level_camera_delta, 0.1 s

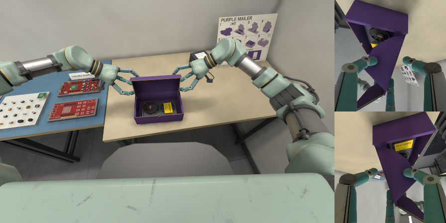R 62 447 459, -73 68 -2, -41 -46 -79, 65, tips 0 -40 147, 34 22 146, -35 20 147. L -167 447 438, 72 68 11, -55 47 70, 65, tips 0 40 147, 34 -22 147, -35 -19 147. Base. Head -2 57. Camera 629, 0 85 53, 100 0 0

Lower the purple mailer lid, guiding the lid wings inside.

R501513475506500501499t500500500i499502500m501501500 L504513475507500501499t500501500i498498500m500500500 B500500500
